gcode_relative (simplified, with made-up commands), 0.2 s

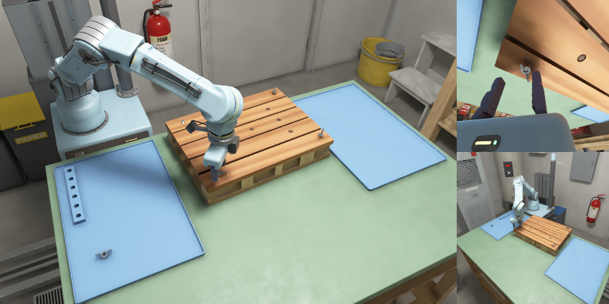R 595 310 114, 0 -1 -100, -73 68 0, 49. Base. Camera 1233 39 821, -66 30 -69, 41 91 0

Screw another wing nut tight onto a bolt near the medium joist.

G91 G1 X0.8 Y-0.3 Z-11.1 A0.4 B-0.2 C2.5 S28.8
